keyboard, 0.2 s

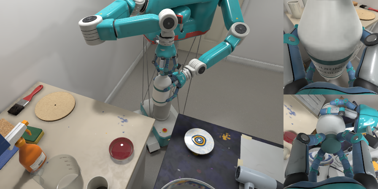R 108 518 653, 4 99 -14, 93 -8 -37, 34, tips 0 -23 123, 24 0 122, 0 24 123, -23 0 123. L 107 634 653, -83 27 -48, -52 -68 51, 102, tips 0 58 123, 58 0 123, 0 -58 124, -58 0 124. Camera 760, 1 72 70, 100 -2 0

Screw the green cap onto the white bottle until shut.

R> f2 i3 j1 x15 L> x15
